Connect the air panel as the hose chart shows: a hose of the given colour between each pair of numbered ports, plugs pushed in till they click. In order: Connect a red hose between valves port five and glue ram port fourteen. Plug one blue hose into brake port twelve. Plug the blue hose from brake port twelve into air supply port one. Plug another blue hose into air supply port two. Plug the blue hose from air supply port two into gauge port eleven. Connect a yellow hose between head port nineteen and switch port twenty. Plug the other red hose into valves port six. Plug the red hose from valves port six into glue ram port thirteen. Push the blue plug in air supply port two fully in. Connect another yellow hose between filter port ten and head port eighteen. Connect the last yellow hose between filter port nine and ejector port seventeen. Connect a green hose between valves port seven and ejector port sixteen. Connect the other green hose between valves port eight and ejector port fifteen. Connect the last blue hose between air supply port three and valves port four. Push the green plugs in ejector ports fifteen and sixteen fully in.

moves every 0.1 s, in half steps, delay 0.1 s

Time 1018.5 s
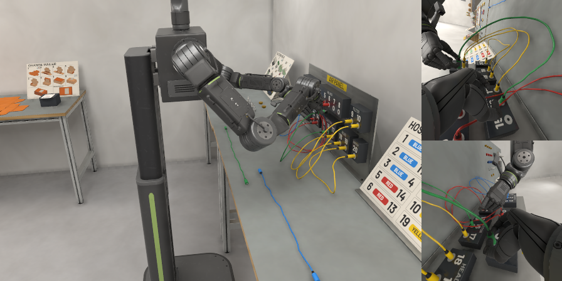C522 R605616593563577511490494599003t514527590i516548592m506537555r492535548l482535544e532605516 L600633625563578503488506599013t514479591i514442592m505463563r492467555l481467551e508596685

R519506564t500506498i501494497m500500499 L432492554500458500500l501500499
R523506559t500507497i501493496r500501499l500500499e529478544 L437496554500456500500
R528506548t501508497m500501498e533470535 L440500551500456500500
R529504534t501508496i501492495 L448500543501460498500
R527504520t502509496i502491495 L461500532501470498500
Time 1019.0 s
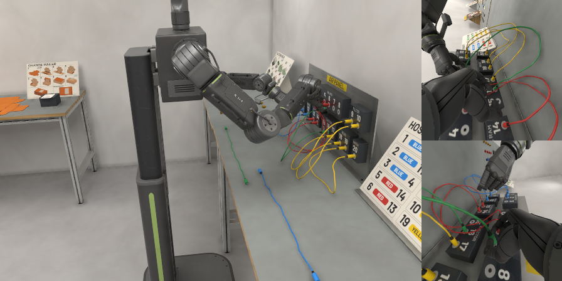C522 R610618606563577511490494599003t513527590i515548592m506537554r492536548l482535543e537603526 L586632636560578519462506592013t514479591i514442592m505463563r492467555l482467550e492597692

R518502509 L474500522503480499500
R511500505t501508497i501492496 L484498513502488501500
R506500500t501505498i500495497 L489500506502492501500
Rt501504499
Rm500499501l500500501
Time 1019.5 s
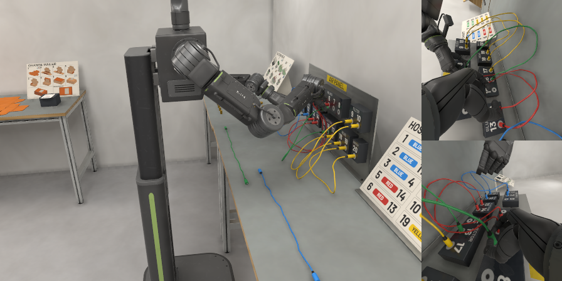C522 R614619609563577511490494599003t513527590i515548592m506538553r492536547l482535543e540600529 L581632641556578528449506586013t514479591i514442592m505463563r492467555l482467550e485599693

Ri501495498r500499501
hold
hold
L498498499
hold
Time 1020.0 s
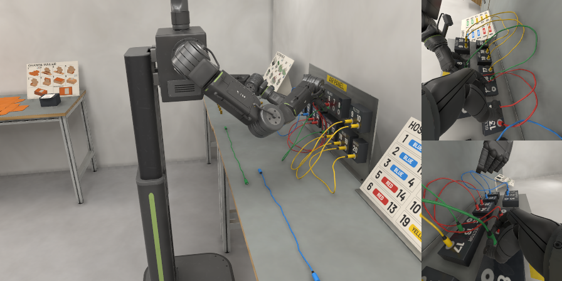C522 R614619609563577511490494599003t513527591i515547592m506537554r492535548l482535544e540600530 L580632641556578529448506585013t514479591i514442592m505463563r492467555l482467550e485599693

R497498497
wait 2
R508500497500500504500
R516502498501500509500
R520502499
R515500500
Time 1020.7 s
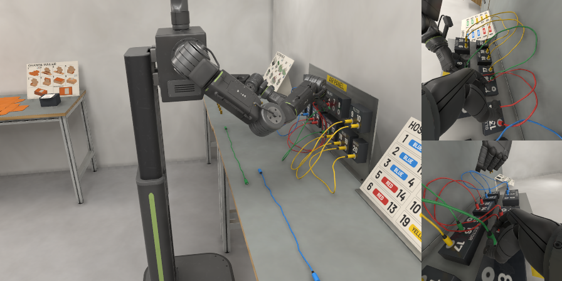C522 R616619609561579511491494599003t513527591i515547592m506537554r492535548l482535544e541599530 L580632641556578529448506585013t514479591i514442592m505463563r492467555l482467550e485599693

R512498498499500502500
R507496499
R505498498
hold
Rt501505498i501495497m500500501 L499498497
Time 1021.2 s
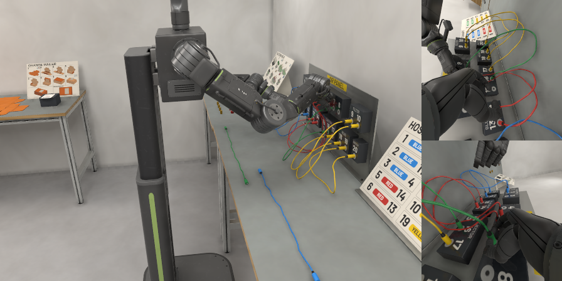C522 R618619609559580511491494599003t514527591i515548592m506537554r492535548l482535544e543597532 L580632641556578529448506585013t514479591i514442592m505463563r492467555l482467550e485599693

Rt500506497
Rt500507497i501494496m500500499r499501499l500500499
Rt500508497i501493496m500501499
Rt501508497i501492496
Rt502513494i503488493
Rt503519489i504482487
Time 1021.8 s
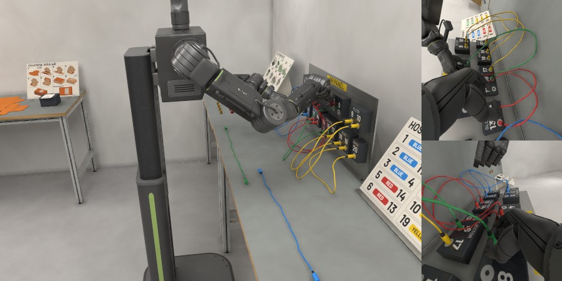C522 R618619609559580511491494599003t513527590i515548592m506538553r491536548l481535543e543597532 L580632641556578529448506585013t514479591i514442592m505463563r492467555l482467550e485599693

Rt504521487i505480485
Rt503522487
Rm500500499
Ri505480484r500500499
hold
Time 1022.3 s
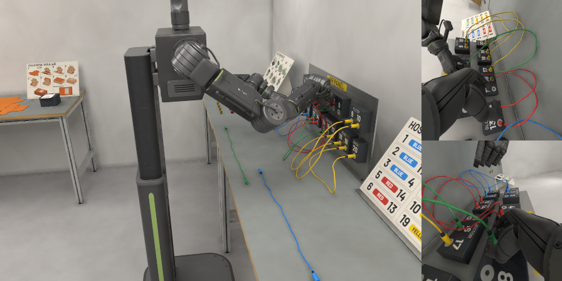C522 R618619609559580511491494599002t513528590i515548592m506538553r491536548l481535543e543597532 L580632641556578529448506585013t514479591i514442592m505463563r492467555l482467550e485599693

R501496498
R503494499
R505494498
R508494497
R510496497
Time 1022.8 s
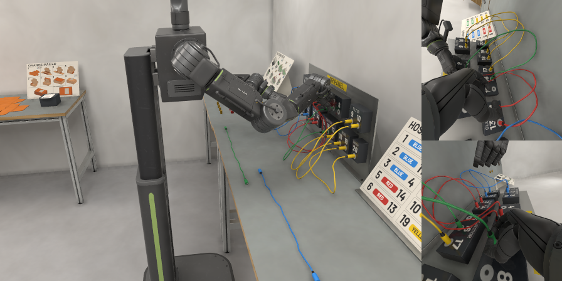C522 R618619609559580510491494599002t513528590i515548592m506538553r491536547l481535543e543596532 L580632641556578529448506585013t514479591i514442592m505463563r492467555l482467550e485599693

R512496496
R512496496
R515496495
R517496496
R517496496
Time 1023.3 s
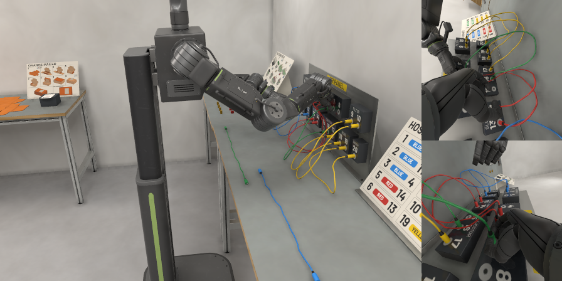C522 R619619609559580510490494599002t514528590i516548592m506538553r491536547l481535543e544596533 L580632641556578529448506585013t514479591i514442592m505463563r492467555l482467550e485599693

R517496496
R517498496
R517498496
R513498495
R504498495
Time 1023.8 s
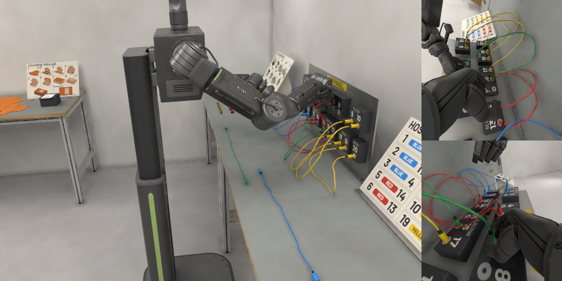C522 R620619609560579511490494599002t514528590i516548592m506538553r491536547l482535542e544595533 L580631641556578529448506585013t514479591i514442592m505463563r492467555l482467550e485599693

R500498496
R499498497
hold
hold
hold
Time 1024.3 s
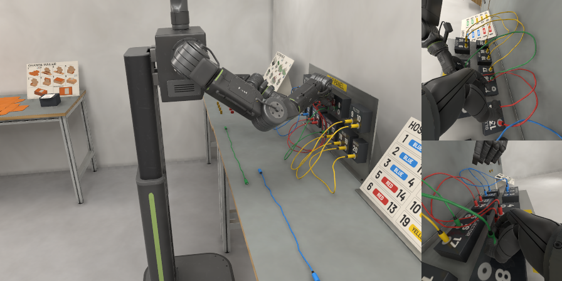C522 R620619609560579511490494599002t514528590i515548592m506538553r491536547l482535542e543596533 L581632641556578529448506585013t514479591i514442592m505463563r492467555l482467550e485599693

hold
Rt503517490i504483488
Rt501507497i501493496
Rt500499500i500501500
hold
Rt500498500i500502500
Rt500497500i500502500
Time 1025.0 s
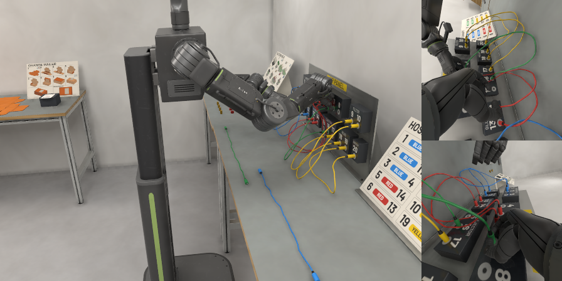C522 R620619609560579510490494599004t513527590i515550593m506538553r491536547l482535543e544596533 L580632641556578529448506585013t514479591i514442592m505463563r492467555l482467550e485599693

Rt500494501i499506499m500500501r500500501
Rt500493501i499508499m500499504r500499503l500499503
Rt500497500i499506499m500498506l500499504
Rt501500499m500499506r500498506l500498507
Rm499500505r500500504l500499507
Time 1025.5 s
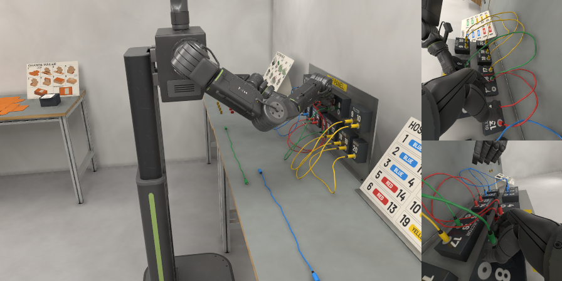C522 R620618609560579511490494599014t513520591i514557592m506536557r491535550l482534545e543596533 L580632641556578529448506585013t514479591i514442592m505463563r492467555l482467550e485599693

R496492498m499500504r500500503
R488484497r500500502l500500505
R470472490499502502500l499501505
R447462476500504500500e490510455
R420462459500510500500r500500501l500501500e481516425
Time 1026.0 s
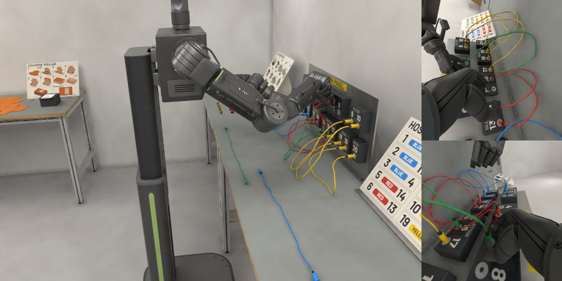C522 R618617609560579510491494599013t514521590i514558592m505536562r492534555l482532553e543596532 L581632641556578529448506585013t514479591i514442592m505463563r492467555l482467550e485599693

R396466442498514499500l500500497 L494498498500498500500
R385486433498522499500l501499497 L485500505501492498500
R381506427499526497500l501499497 L474502515501486498500
R384526424499534497500 L461506527503476497500
R385542423497538497500l500500499 L450508538505470498500
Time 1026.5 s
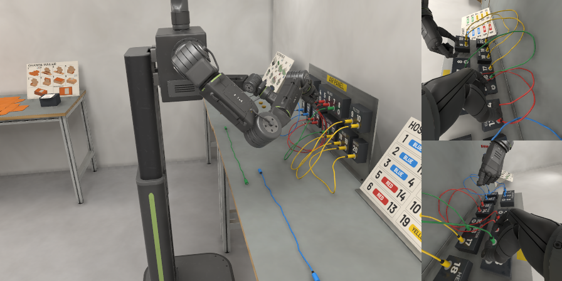C522 R600612598562579503501495600013t514521590i514558592m505536562r492534555l482533551e536602516 L579632642555578530446506584013t514479591i514442592m505463563r492467555l482467550e483600693

R387550423497542497500 L444510542505464498500
R389556422497542497500 L441512545505462498500
R402556423497544497500 L444514546505462498500
R420556426497546497500e383546480 L451516547506462496500
R447554429495548496500e393542497 L461522547505462498500
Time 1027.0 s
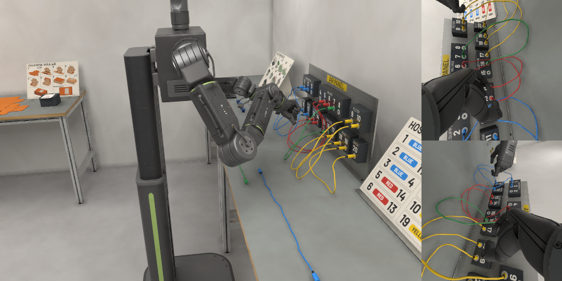C522 R577622581562577484530496595013t514521590i514558592m505536562r492534555l482532550e515613504 L568634652547576545427505568013t514479591i514442592m505463563r492467555l482467550e471602692

R470554431495550496500 L472526547507462499500
R486554434494552493500 L478528547507462499500
R496554436494552493500 L482530549508462497500
R499554435494554493500 L482530549506462496500
R500552435496552494500e431524543 L482532549505462498500
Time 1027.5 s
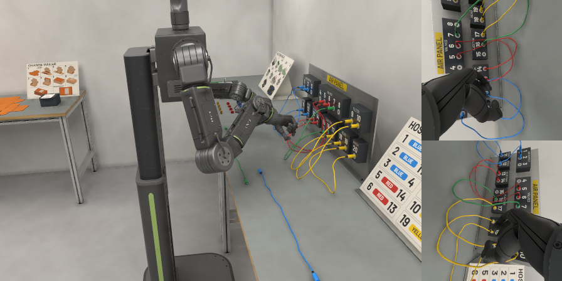C522 R573633567555574462560496580013t514521590i514558592m505536562r492534555l482532550e498619504 L562640662535573558412504548013t514479591i514442592m505463563r492467555l482467550e463607686

R500552435496552494500e419528562 L484530550505462498500
R500552435496552494500e414526579 L484530550505462498500
R499554435493554495500e429520574 L484530550505462498500
R499554435493552495500e449512561 L485532548505464498500
R497556434493552495500e466508547 L483534547505464498500
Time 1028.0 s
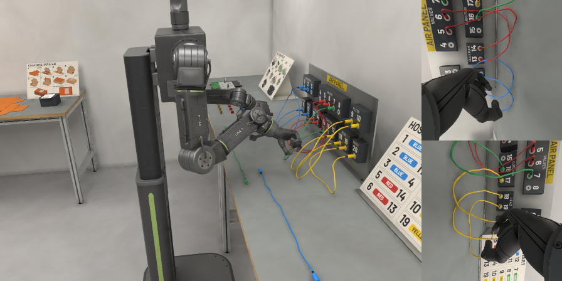C522 R573643554540572443584495554013t514521590i514558592m505536562r492534555l482532550e483624515 L559646672520571567403505524013t514479591i514442592m505463563r492467555l482467550e459611679

R493556432494552493500 L481538546506464496500
R485560431494552493500 L477544547506464496500
R478560433496550494500 L475550546505464498500
R475552444496542494500 L478546538505470498500
R480538459497532497500 L482536527504478500500
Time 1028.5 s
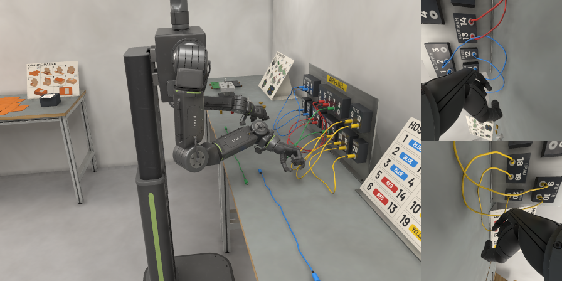C522 R571655541521569430597493522013t514521590i514558592m505536562r492534555l482532550e478625523 L555654682504569573400506500013t514479591i514442592m505463563r492467555l482467550e458616672

R485524474 L489522517503486499500
R492514484498512499500 L492512510
hold
hold
hold
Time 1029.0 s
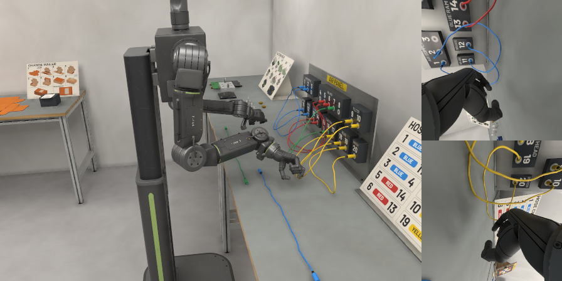C522 R568659536513567427599492511013t514521590i514558592m505536562r492534555l482532550e476625525 L553658685498568574401507492013t514479591i514442592m505463563r492467555l482467550e458617668

hold
L498498499
hold
B494504500
B482510500
B469518500
B459524500
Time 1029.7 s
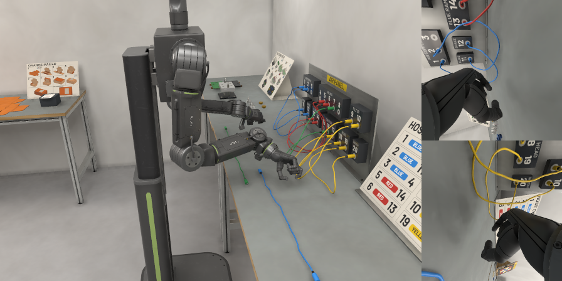C522 R565660538512567427599493510013t514521590i514558592m505536562r492534555l482532550e473625527 L549659687498567574401506492013t514479591i514442592m505463563r492467555l482467550e454617670

B452529500
B449531500
B450530500
B456526500
B466520500
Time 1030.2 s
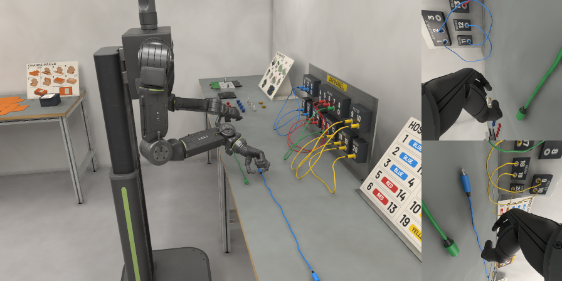C522 R536659551513567427599492510013t514521590i514558592m505536562r492534555l482532550e447625539 L520658701499568574401507492013t514479591i514442592m505463563r492467555l482467550e429617682

B478513500
hold
hold
hold
hold
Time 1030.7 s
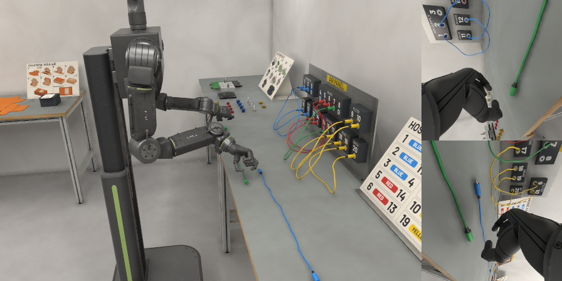C522 R529659554513567427599492510013t514521590i514558592m505536562r492534555l482532550e437625544 L513658704498568574401507492013t514479591i514442592m505463563r492467555l482467550e418617687

hold
hold
hold
hold
hold
